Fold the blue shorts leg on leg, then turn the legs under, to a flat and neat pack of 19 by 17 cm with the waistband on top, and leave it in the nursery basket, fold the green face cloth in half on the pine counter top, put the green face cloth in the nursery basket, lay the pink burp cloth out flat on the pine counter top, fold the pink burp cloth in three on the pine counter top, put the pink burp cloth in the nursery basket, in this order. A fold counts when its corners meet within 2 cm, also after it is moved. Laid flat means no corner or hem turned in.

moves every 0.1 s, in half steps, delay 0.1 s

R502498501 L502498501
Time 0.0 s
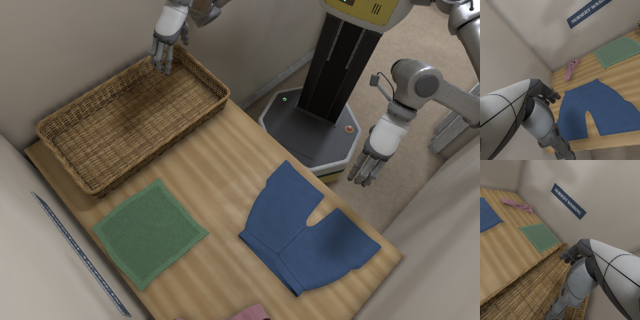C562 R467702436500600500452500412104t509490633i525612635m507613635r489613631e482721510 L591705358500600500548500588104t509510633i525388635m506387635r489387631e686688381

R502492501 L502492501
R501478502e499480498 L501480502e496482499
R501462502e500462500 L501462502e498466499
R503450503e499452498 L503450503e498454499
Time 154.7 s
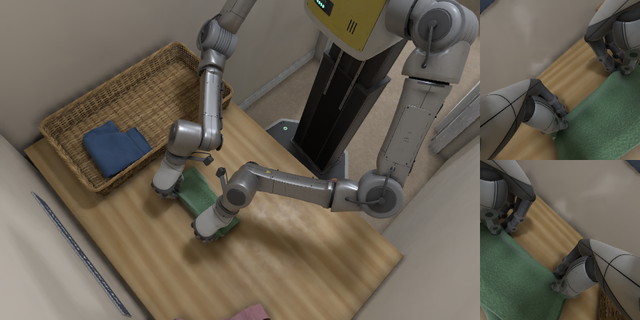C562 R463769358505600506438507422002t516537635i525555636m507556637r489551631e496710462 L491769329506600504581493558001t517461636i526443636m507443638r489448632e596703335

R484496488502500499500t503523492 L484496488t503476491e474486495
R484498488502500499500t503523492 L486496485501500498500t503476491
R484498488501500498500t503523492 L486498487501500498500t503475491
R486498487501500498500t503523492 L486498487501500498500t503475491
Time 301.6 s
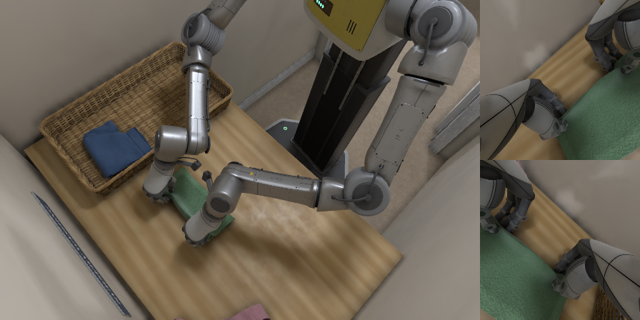C562 R459769358513598516438521424017t516535634i526567636m507570636r488570633e486699456 L487769329516598513579479558018t516465634i525430636m507432636r489430633e588700335

Rt499495500i499504500m500504500 Lt499504500m500494500
hold
Rt500501500i500499500
hold
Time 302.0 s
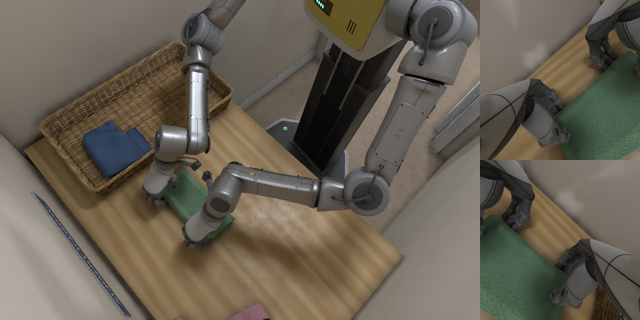C562 R459769358513598516438521424041t514522634i525579635m507579635r488579631e486699456 L487769329516598513579479558041t514478634i525421635m507421635r489420631e588700335

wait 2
R501496502
R498494501 L498494501
R496490499 L495492497
R495490495498500501500 L493490496498500501500
R494488493497500503500 L492488494497500503500
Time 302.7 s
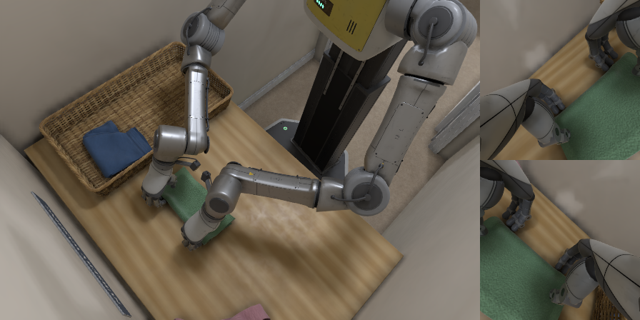C562 R459767358513598516438521424041t514522634i525579635m507579635r488579631e486698456 L486768328517598512579479558041t514478634i525421635m507421635r489420631e587700335

R492488494495500504500 L492486494497500505500
R493486496495500505500 L495486495495500505500
R498486499495500505500 L498486499495500505500
R501486502495500504500e492496508 L501486502495500505500
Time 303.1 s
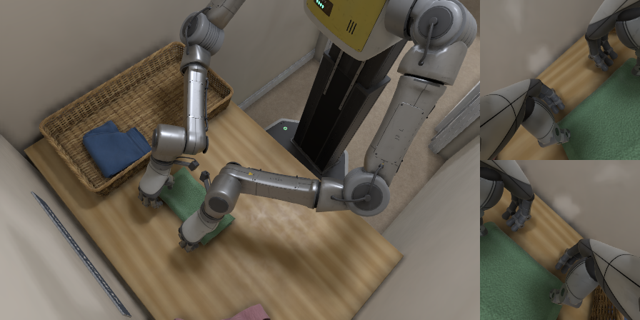C562 R457765356510599513437516424041t514522634i525579635m507579635r488579631e485698455 L485765327513599510579484559041t514478634i525421635m507421635r489420631e587699335

R501488504493500504500 L502486501496500507500
R504486505493500504500 L503486503496500507500
R506488507495500504500 L504488505497500505500
R504488505495500504500 L504488505497500505500
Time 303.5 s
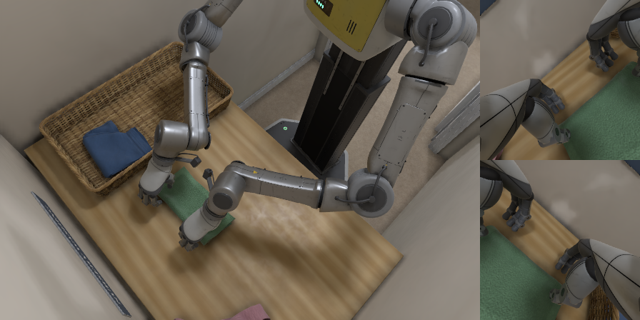C562 R457763356507599508437511423041t514522634i525579635m507579635r488579631e484699459 L485763327509599507580489559041t514478634i525421635m507421635r489420631e589700334

R504490505497500503500 L504488507497500505500
R506490507497500503500 L506490507497500503500
R506492507497500503500 L506492507497500503500
R506492507497500503500 L505494505497500503500
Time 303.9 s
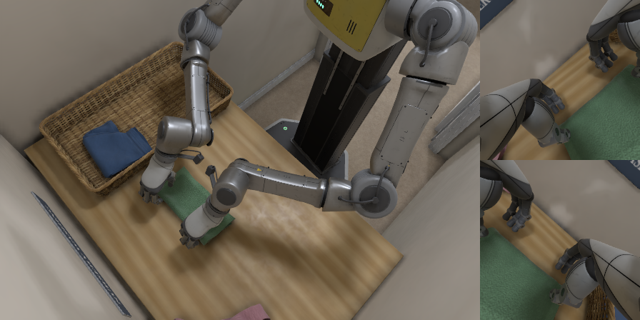C562 R458761357505600506437507423041t514522634i525579635m507579635r488579631e483700461 L485761328506600505580492559041t514478634i525421635m507421635r489420631e592701334

hold
hold
hold
R497502505500502500500 L502502501500498500500
R492506508498504501500 L504508499499494502500
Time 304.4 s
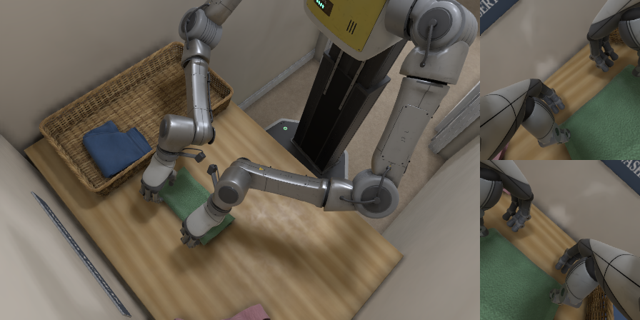C562 R458761357504600505437506423041t514522634i525579635m507579635r488579631e484701463 L486761328505600504580494560041t514478634i525421635m507421635r489420631e593701334

R488512510499506502500 L505512496499492502500
R489514511499508502500 L505516496499492502500
R491518511499506502500 L505518496498494501500
R492518508498504501500 L503520497498496501500
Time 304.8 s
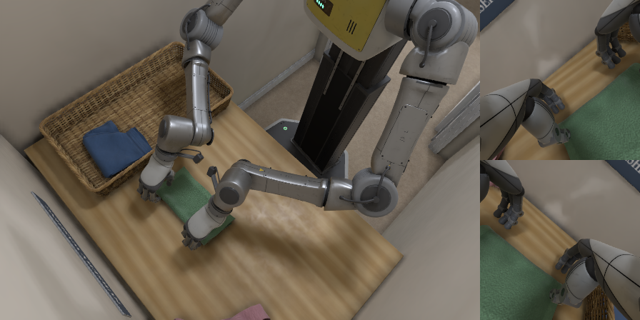C562 R456763358503600504433505426041t514522634i525579635m507579635r488579631e484702463 L486763327503600503577495563041t514478634i525421635m507421635r489420631e593703336

R495520505498504501500 L502518499
R497520505 L502518501499498502500
R501520504 L502518501e493502506
R502518501 L502518501
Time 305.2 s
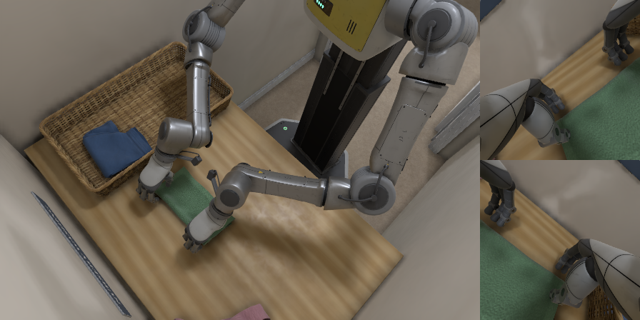C562 R454768359503600503431504427041t514522634i525579635m507579635r488579631e486703464 L487768326503600502576496565041t514478634i525421635m507421635r489420631e593705338

R502516501 L501514502
R501514502 L501512502
L501506502
hold
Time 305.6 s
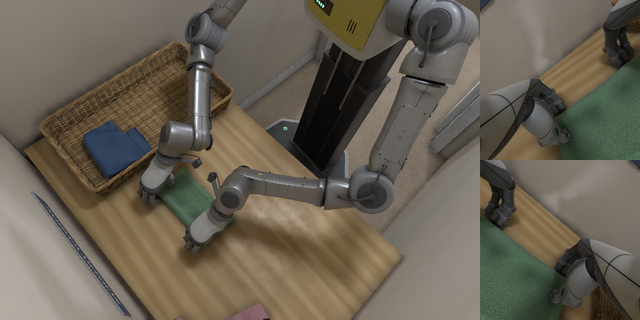C562 R454772359503600503431504427041t514522634i525579635m507579635r488579631e488704463 L487772326502600502576497565041t514478634i525421635m507421635r489420631e593705339

R501500504
hold
Rt500501500i500499500m500498500r500499500 Lt500497500i500502500m500502500r500502500
R501500504t501504500i500495500m500495500r500496500 L503500503t501494500i500505500m500505500r500505500
R504500505 L505500505i500505500r500505500
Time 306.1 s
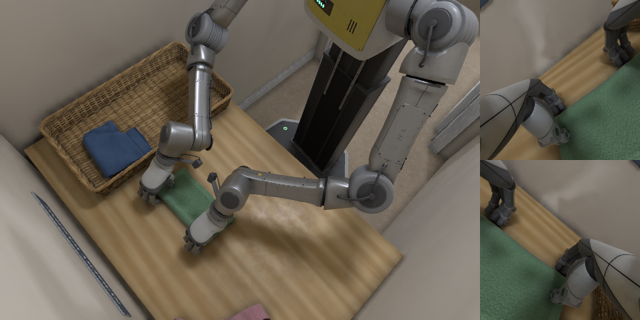C562 R455772359503600503431504427039t514523634i525578635m507578635r488579631e488704462 L487772326502600502576497565039t514477634i525422635m507422635r489421631e593705339

R506500507i500495500m500495500r500496500 L506500507t501494500i500505500m500505500r500505500
R506500507t501503500i500495500m500495500r500496500 L506502507t501495500i500505500m500505500r500505500
R506500507t500503500i500495500m500495500r500496500 L506502507t501495500i500505500m500505500r500505500
R506500507t500502501i500495500m500495500r500496500 L506500507t501495500i500505500m500505500r500505500
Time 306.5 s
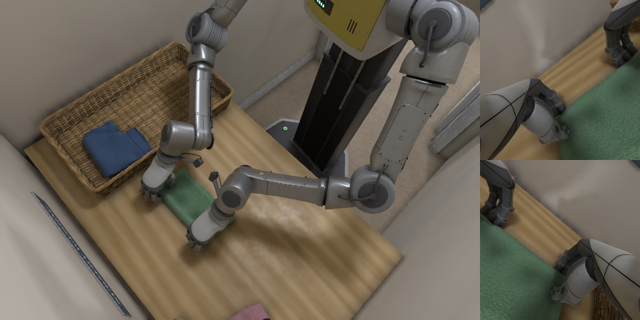C562 R455772360503600503431504427028t515527634i525572635m507571635r488573631e488705463 L488772327502600502576497565027t515472634i525429635m507429635r489428631e594706339

R506500507t500502501i500495500m500495500r500496500 L506500507t501495500i500505500m500505500r500505500
R506500507t500502501i500495500m500495500r500496500 L506502507t501496500i500505500m500505500r500505500
R506500507t501503500i500495500m500495500r500496500 L506502507t501495500i500506500m500506500r500505500
R506500507t501504500i500495500m500495500r500496500 L506500507t501495500i500506500m500506500r500505500
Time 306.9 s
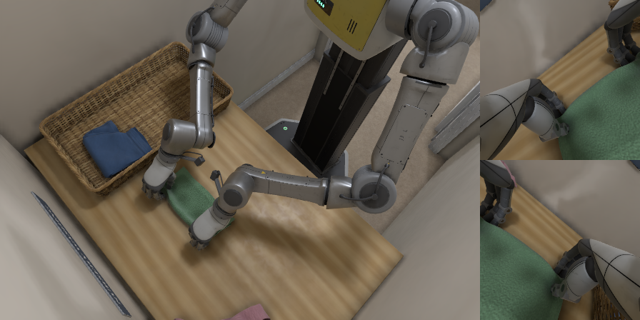C562 R456772361502600503431504427017t516532634i525565636m507566636r488568631e488705465 L489772328502600502576497565016t516467634i525434636m507434636r489435631e595706339

R506500507t501504500i500494500m500494500r500496500 L506502507t501495500i500507500m500506500r500505500
R506502507i500494500m500494500r500496500 L506502507t501495500i500507500m500506500r500505500
R506502507t500503501i500494500m500494500r500496500 L508502506t501494500i500508499m500507499r500505500
R506500507t501504500i500493499m500494499r500496500 L508502506t501494500i499509499m500508499r500505500
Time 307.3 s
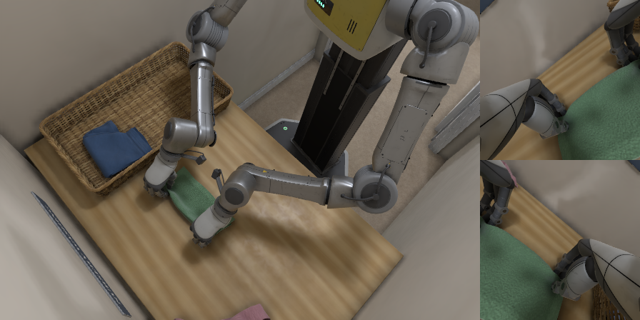C562 R457771362502600503431504427007t516536634i525560636m507560636r488563631e488706466 L489771329502600502576497565007t516463635i526440637m507439637r489441631e596706339

R505502505t501505500i500492498m500493499r500496500 Lt500497499i499508498m499509498r500505500
Rt500503499i499495498m500497498r500495500 Lt502486496i498509497m499507497r500505500
Rt501513496i497492497m499494497r500493500 Lt503475492i496514495m499509495
Rt503523492i496487495m499491495r500493500 Lt504467487i495517493m499511494
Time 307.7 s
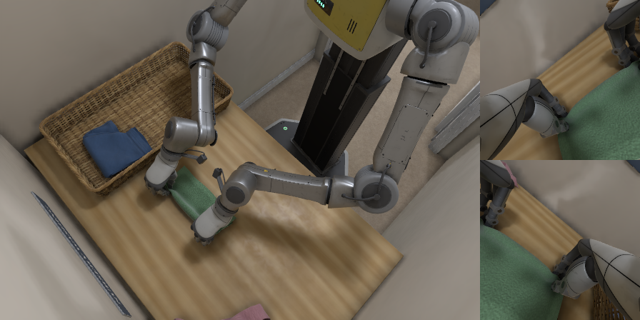C562 R457771363502600503431504427005t516536635i526557636m507558637r488557631e488706467 L490771329502600502576497565004t516464636i526445636m507443637r489447632e596707339

Rt503529489i496483493m499489495 Lt504468487
Rt503528489i496483493 Lt504470488
Rt503528489 Lt504470488
Rt503528489 Lt504470488
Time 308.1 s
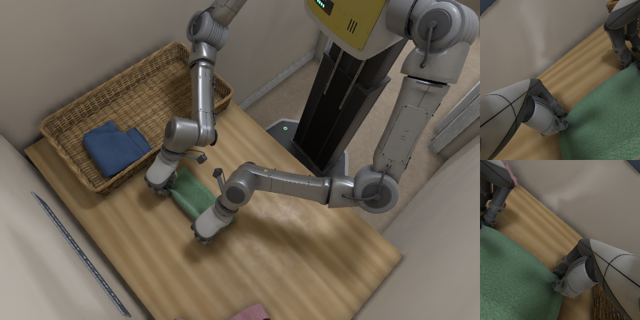C562 R458771363502600503431504427003t516538635i523556636m507557637r488552631e488706467 L490771329502600502576497565001t517461635i523444636m506444636r489448632e596707339

Rt503528489i499482493 Lt504470488
Rt503528489 Lt504470488
R503496503t503529489m498489495 L504496501499500498500t504470488
R505486505t503529488m498488494 L505486503t504470488
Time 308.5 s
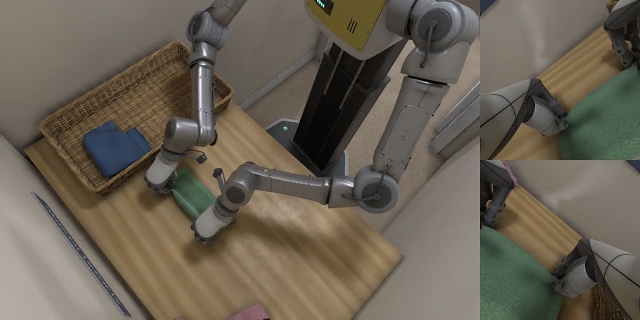C562 R458771363502600503431504427002t516537635i528553635m507558637r488552631e488706467 L490771329502600502576497565001t517461635i523444636m506444636r489448632e596707339

R506476507500498500500t504530488 L505476505500502500500t504470488
R507466509t504530488m500488494e481488507 L506468507502502499500t504470488
R507462510502498499500t504530488e479486508 L508462508t504470487i498518492
R509460510501498498500t504530488 L509460510501502498500t504470488
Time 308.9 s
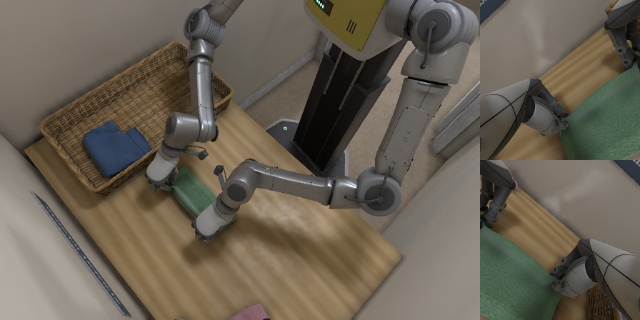C562 R459766364502600503432504427001t516537635i528553635m506557637r488552631e486706469 L491766330503600503576496564000t517461635i523444636m506444636r489448632e598706337

R511460511t504530488 L511458509t504470487
R514458513t504530488 L511458511t504470487e502484483
R517458516502500499500t504530488 L514456515t504471488
R517456518t504530488 L517454518t504471488
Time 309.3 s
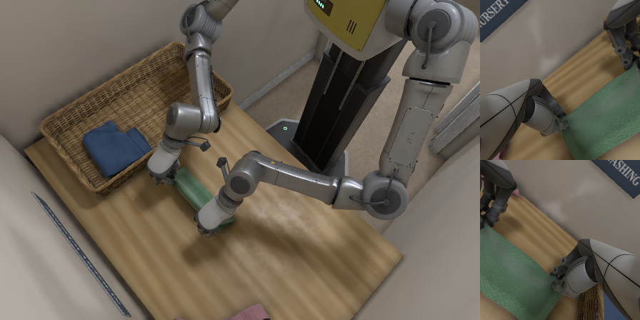C562 R461758366503600503433505426001t516537635i528553635m506557637r488552631e483704472 L493758332504600503577495564000t517460635i520444636m506445636r489448632e599703334

R522454521t504530488 L521454523501500498500t504471488
R523456523501498498500t504530488 L525456522t504471488
R523460525t504530488 L525460524t504471488
R525462524t504530488 L526464526t504471488
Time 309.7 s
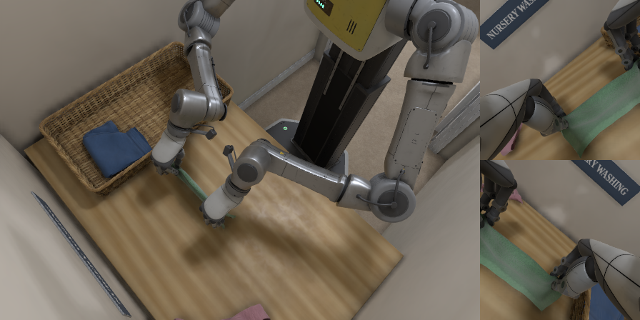C562 R465749370504600504433506426001t516537635i528553635m506557637r488552631e482704476 L498748336504600504577494564000t517460635i520444636m506445636r489448632e602702332

R528466527502500499500t504530488 L528468527501500498500t504471488
R531470529t504530488e494496514 L531470529t504471488
R531474531503500497500t504530488 L531474529501500498500t504471488
R531478531t504530488 L531478531t504471488
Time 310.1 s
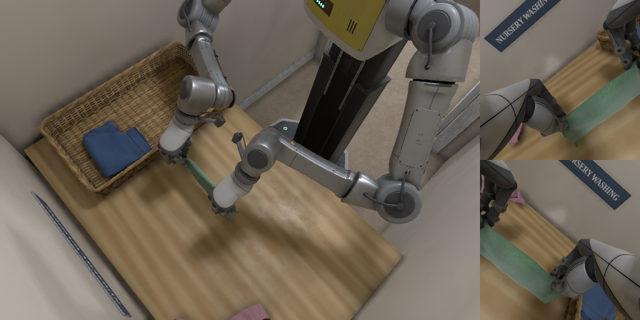C562 R471742376504600505433506426001t516537635i528553635m506557637r488552631e481704480 L504742342505600505577493564000t517460635i520444636m506445636r489448632e605701331

R531486531t504530488 L531484531501500498500t504471488e510500497
R531492529502500499500t504530488 L529492529501500498500t504471488
R530498527503500497500t504530488 L528498527503500495500t504471488
R526500526505500496500t504530488 L526502526t504471488
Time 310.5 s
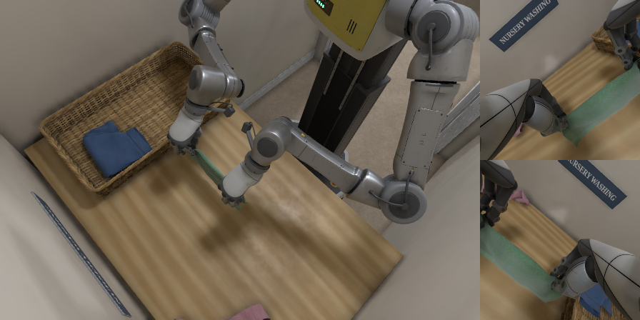C562 R478739382505600506433508426001t516537635i528553635m506557637r488552631e481705484 L510739348506600506577492564000t517460635i520444636m506445636r489448632e609702331

R523502523t504530488 L523502525503500497500t504471488
R522506521503500497500t504530488 L520504521503500497500t504471488
R514508515503500495500t504530488 L514508515503500495500t504471488
R506510507505500495500t504530488 L506512507503500495500t504471488
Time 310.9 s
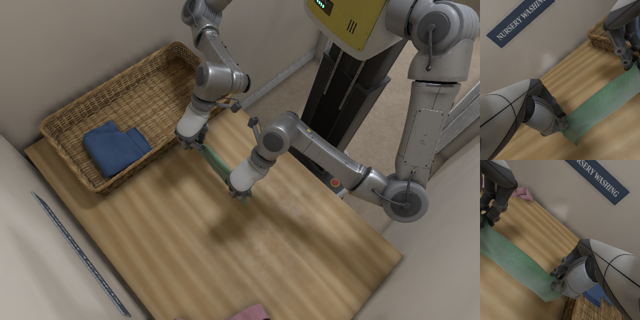C562 R483741386508599509433512427001t516537635i528553635m506557637r488552631e483707487 L515740353509599508576488563000t517460635i520444636m506445636r489448632e611704333

R501514502t504530488 L501514502503500495500t504471488
R500516500503498497500t504530488 L500514500503500497500t504471488
R498514499505498496500t504530488 L498514499503500497500t504471488
R494512493505500496500t504530488 L494514493503500495500t504471488
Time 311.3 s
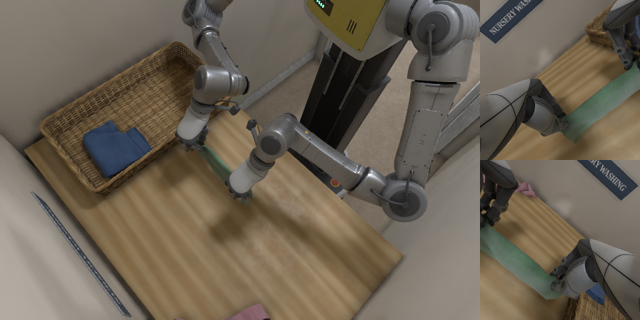C562 R483744387511599512434516427001t516537635i528553635m506557637r488552631e483708487 L515744353512599510576484563000t517460635i520444636m506445636r489448632e611704333

R489512491503500497500t504530488 L489514491503500495500t504471488
R484514488501500498500t504530488 L486512487t504470488
R484512488501500498500t504530488 L484510486502500499500t504470488
R486510487t504530488 L486510485t504470488
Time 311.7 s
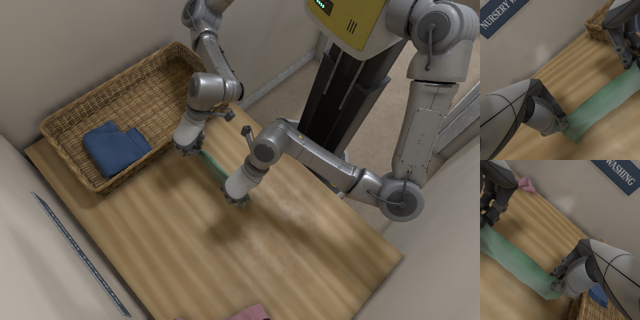C562 R480747384513598514434519427001t516537635i528552635m506557637r488552631e483707484 L512747350515598512576481563000t517460635i520444636m506445636r489448632e609704333

R484508486t504530488e491488484 L486508485501500498500t504471488e484492494
R481508484500500500500t504530488 L483508484t504471488e481490493
R481508483t504530488 L481508483t504471488
R481508483t504530488 L481508483t504470488
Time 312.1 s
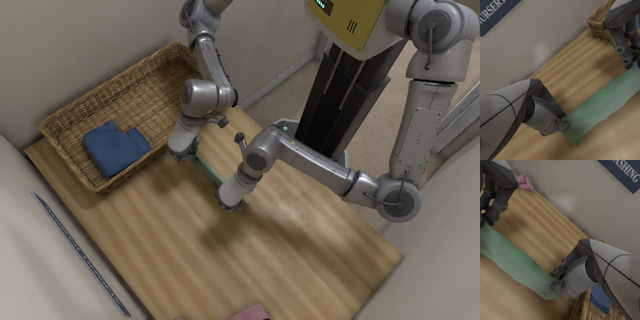C562 R476749381514598515434520428001t516537635i528552635m506556637r488552631e482705481 L509749347516598513575479562000t517460635i520444636m506445636r489448632e606703332

R481508483500500500500t504530488 L481508483t504470488
R481510484t504530488 L481510483t504471488
R481510484t504530488 L481510483t504471488
R481512483t504530488 L481510484t504471488
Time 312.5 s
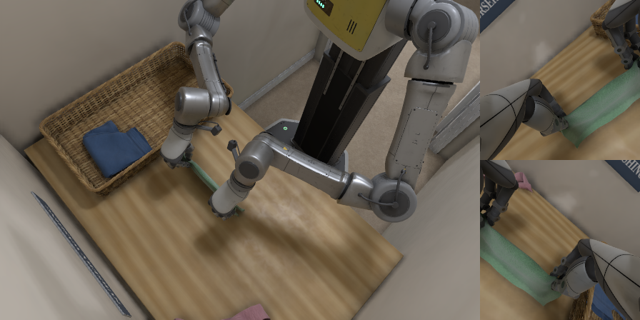C562 R472752377514598515434521428001t516537635i528552635m506556637r488552631e482704477 L504752342516598513575479562000t517460635i520444636m506445636r489448632e603702332

R481512483t504530488 L481512484t504470488
R481512484t504530488 L483514482t504470488
R481514484t504530488 L483514482t504471488
R484514486t504530488 L483514484t504471488
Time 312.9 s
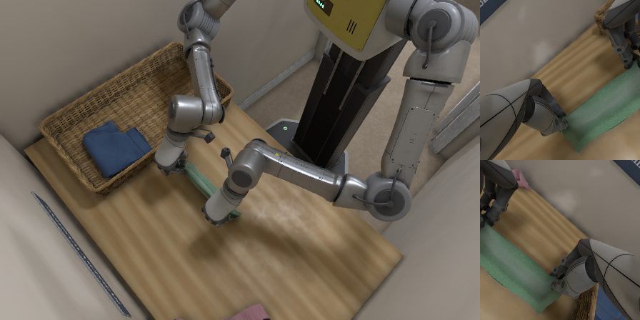C562 R468755372514598515434521428001t516537635i528552635m506556637r488552631e482703473 L500755338516598513575479562000t517460635i520444636m506445636r489448632e600702333

R484514486t504530488 L484514486t504471488
R484516486t504530488 L484516488t504471488
R484516486t504530488 L486516487t504471488
R486516487t504530488 L486516487t504471488
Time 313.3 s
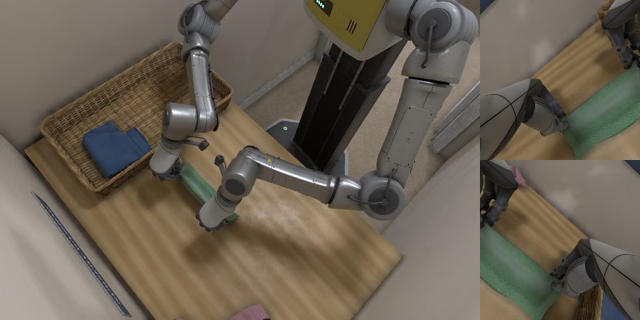C562 R464759369514598516434521428001t516537635i528552635m506556637r488552631e482702469 L496759335516598513575479562000t517460635i520444636m506445636r489448632e597702333

R487516489t504530488 L486516487t504471488
R487516489t504530488 L487516489t504471488
R487514491t504530488 L487514489t504471488
R489514491t504530488 L489514489t504471488
